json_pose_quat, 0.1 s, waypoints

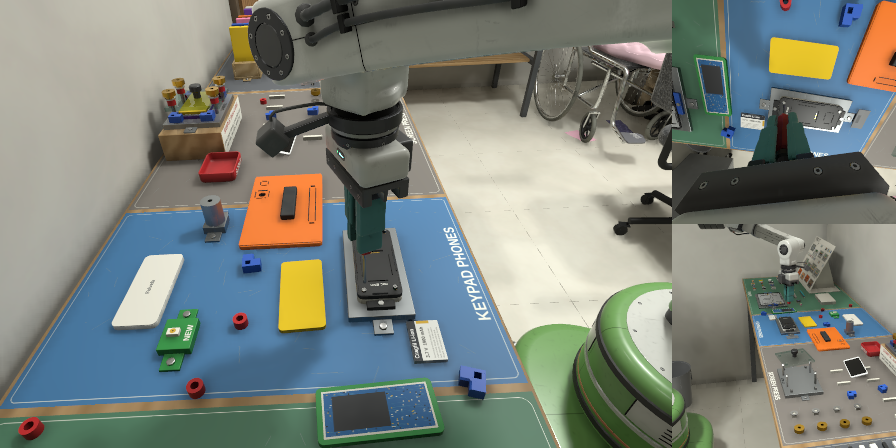R 635 116 917, 0 0 -100, 36 -93 0, 15. Base. Camera 660 476 1208, 1 -79 -61, -100 1 -4
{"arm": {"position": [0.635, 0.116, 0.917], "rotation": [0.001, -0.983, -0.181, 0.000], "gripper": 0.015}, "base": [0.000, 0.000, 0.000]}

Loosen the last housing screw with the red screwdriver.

{"arm": {"position": [0.636, 0.116, 0.917], "rotation": [0.001, -1.000, -0.030, 0.000], "gripper": 0.000}}
